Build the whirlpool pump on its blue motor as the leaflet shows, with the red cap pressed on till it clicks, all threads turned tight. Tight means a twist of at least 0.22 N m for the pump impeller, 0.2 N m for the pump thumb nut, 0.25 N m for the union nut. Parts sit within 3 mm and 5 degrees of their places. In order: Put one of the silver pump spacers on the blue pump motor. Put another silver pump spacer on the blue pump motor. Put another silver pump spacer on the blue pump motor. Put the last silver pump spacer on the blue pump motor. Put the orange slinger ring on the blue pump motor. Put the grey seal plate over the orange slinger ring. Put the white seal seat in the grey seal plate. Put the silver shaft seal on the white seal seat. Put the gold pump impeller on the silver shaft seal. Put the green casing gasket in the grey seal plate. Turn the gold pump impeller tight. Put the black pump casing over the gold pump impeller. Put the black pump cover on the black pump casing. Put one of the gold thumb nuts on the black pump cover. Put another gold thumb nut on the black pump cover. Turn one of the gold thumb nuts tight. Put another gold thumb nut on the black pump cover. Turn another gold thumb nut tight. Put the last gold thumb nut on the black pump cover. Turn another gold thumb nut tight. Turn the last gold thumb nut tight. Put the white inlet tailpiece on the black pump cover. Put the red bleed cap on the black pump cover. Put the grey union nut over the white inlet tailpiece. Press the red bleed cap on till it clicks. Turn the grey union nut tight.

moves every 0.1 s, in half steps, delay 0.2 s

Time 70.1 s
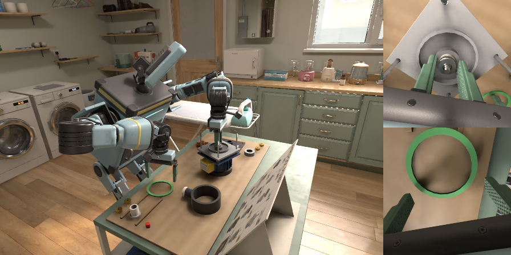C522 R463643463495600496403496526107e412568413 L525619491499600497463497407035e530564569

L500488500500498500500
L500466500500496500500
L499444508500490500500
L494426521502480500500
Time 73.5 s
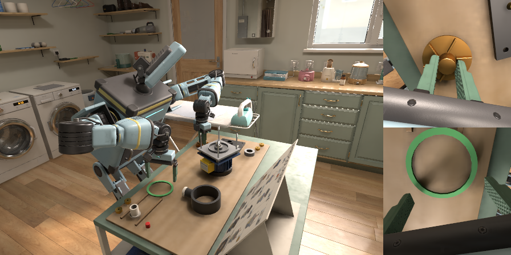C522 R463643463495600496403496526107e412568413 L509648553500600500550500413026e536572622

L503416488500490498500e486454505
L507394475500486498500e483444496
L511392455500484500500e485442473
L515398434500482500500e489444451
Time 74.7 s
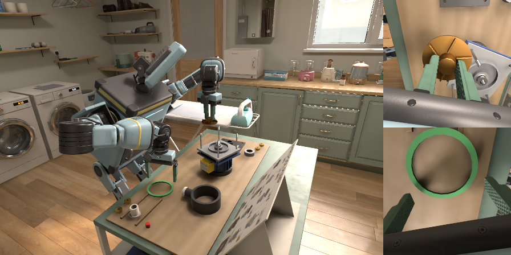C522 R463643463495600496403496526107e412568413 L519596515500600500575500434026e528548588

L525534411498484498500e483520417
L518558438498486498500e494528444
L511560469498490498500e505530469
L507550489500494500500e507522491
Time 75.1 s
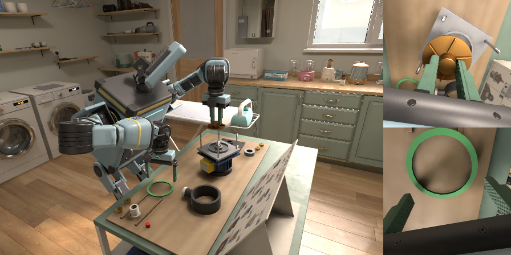C522 R463643463495600496403496526107e412568413 L524599493500600500583500444026e524552569

L502528500500498500500
L500508500
hold
hold
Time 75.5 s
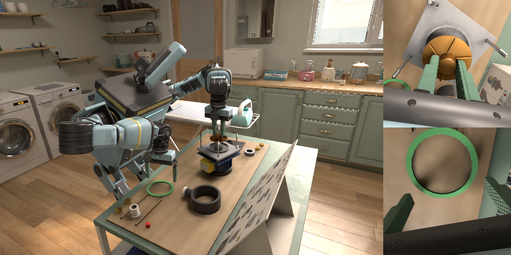C522 R463643463495600496403496526107e412568413 L525607490500600500585500447026e525555567

R500520502 L500506502
R502536502498500500500 L500514504500498500500
R500536498 L500514502
R497524492 L500512500
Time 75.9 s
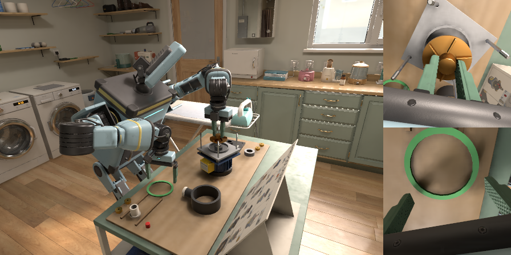C522 R463647463495600496403496526107e414570413 L525609491500600500585500448026e525555568

R495514486 L500510500
R496506484 L500510500
R497502490 L500506500
hold
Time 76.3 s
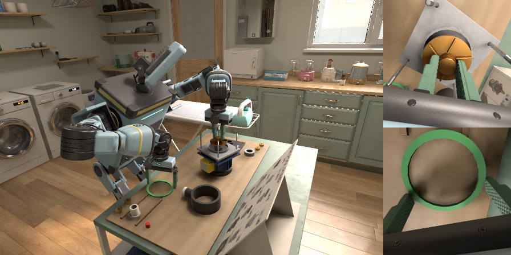C522 R462651460495600496403496526108e412572412 L525612491500600500585500448026e526557568

hold
R500500500500500502490
R500500500500500502490
R500500500500500500490
hold
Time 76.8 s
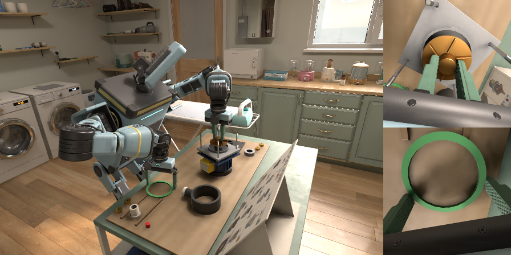C522 R462651460494600496403496526107e412572412 L525612491500600500585500448026e526557568

hold
hold
L500502500500548500500
L500502500500596502500e508516501
L500502500500612502500
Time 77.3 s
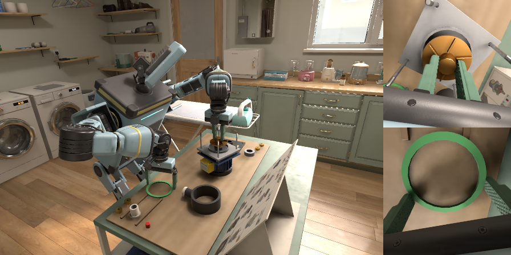C522 R462651460495600496403496526106e412572412 L525612491500600500577500436026e527558568

L500502500502614502500
L498502500502614502500e508522497
L498502500502614502500
L498502502502614500500e506516497
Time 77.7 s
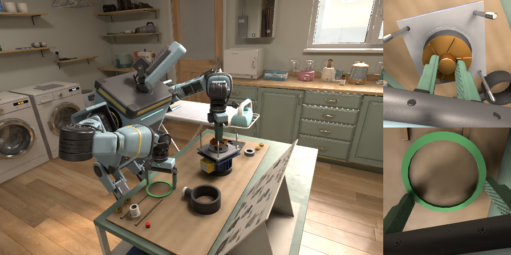C522 R462651460495600496403496526106e412572412 L525612491500600499502499400026e529562568

L498502502502614500500
L498502502504614502500e504516496
L498502502504614502500
L498502502502614500500e504514496
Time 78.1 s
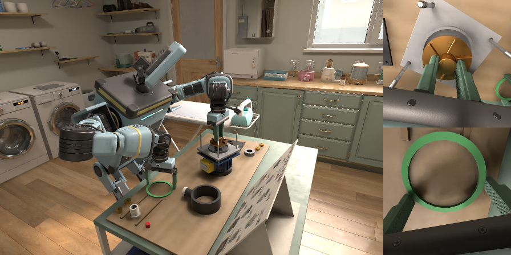C522 R462651460495600496403496526106e412572412 L525612491500600499425499434026e530566567

L500502502502612500500
L500502502502612500500e502510498
L500502502502614500500
L500502502502614500500
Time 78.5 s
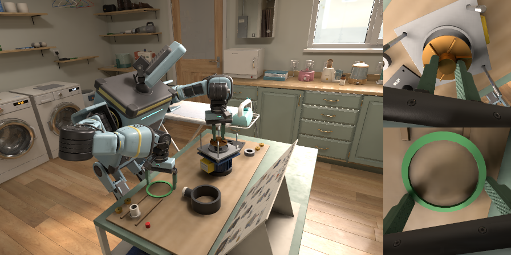C522 R462651460495600496403496526106e412572412 L525612491500600499401500514026e531569567

L500500502502612500500e502510498
L500500502502612500500
L500500502502614500500
L500500502502614502500e499506494
